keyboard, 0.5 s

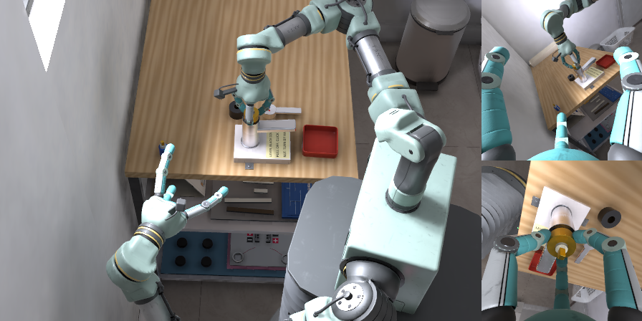R 48 1388 1124, 0 100 0, 15 0 99, 32, tips 0 -25 146, 20 13 146, -20 12 146. L -95 1199 793, 41 7 91, 91 2 -42, 142, tips 0 82 147, 71 -41 147, -71 -41 147. Base. Camera 1535, 1 82 57, 100 -1 0

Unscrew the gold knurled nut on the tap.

R> q57 x15 thumb 0 -13 8 index 13 8 12 middle -14 8 13
